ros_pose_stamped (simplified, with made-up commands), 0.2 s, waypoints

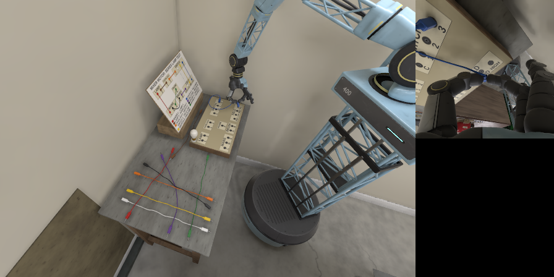R 328 -538 894, -8 26 -96, -100 -8 6, 5, tips 0 -15 158, 30 95 176, 0 14 159, -30 95 176. Base. Camera 820 333 1732, -20 -58 -79, -96 26 6
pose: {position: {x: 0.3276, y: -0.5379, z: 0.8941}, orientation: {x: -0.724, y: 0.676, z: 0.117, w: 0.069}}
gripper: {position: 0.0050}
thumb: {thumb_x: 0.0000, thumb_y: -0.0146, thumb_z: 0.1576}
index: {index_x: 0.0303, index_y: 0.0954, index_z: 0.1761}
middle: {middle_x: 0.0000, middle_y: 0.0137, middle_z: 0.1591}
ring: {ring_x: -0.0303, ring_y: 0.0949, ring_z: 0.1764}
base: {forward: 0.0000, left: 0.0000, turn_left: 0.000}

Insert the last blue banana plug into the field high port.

pose: {position: {x: 0.3248, y: -0.5389, z: 0.8987}, orientation: {x: -0.757, y: 0.652, z: 0.040, w: -0.011}}
gripper: {position: 0.0000}
thumb: {thumb_x: 0.0000, thumb_y: -0.0091, thumb_z: 0.1546}
index: {index_x: 0.0303, index_y: 0.0945, index_z: 0.1766}
middle: {middle_x: 0.0000, middle_y: 0.0052, middle_z: 0.1551}
ring: {ring_x: -0.0303, ring_y: 0.0950, ring_z: 0.1763}
base: {forward: -0.0002, left: 0.0000, turn_left: 0.000}
